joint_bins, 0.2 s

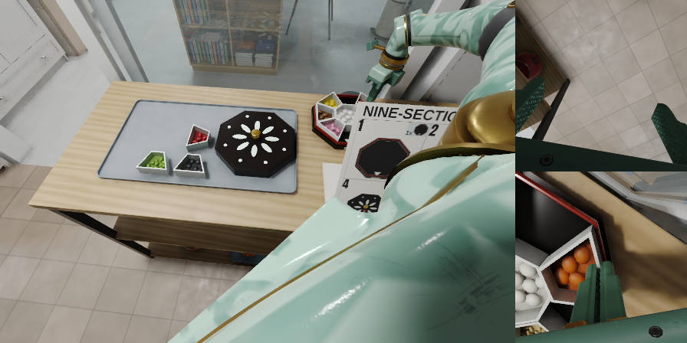R joints 87 82 -112 52 -89 73 -54, 347 -716 49, 1 1 -100, -2 -100 -1, 2. L joints 16 85 -20 130 108 -99 72, 342 384 121, 0 0 -100, 0 100 0, 110. Torso joints 288. Base. Camera 138 -45 549, 40 -34 -85, -65 -76 0

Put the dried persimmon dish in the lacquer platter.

124 126 128 125 132 125 127 0 128 128 128 128 128 128 128 255 128 128 128 128
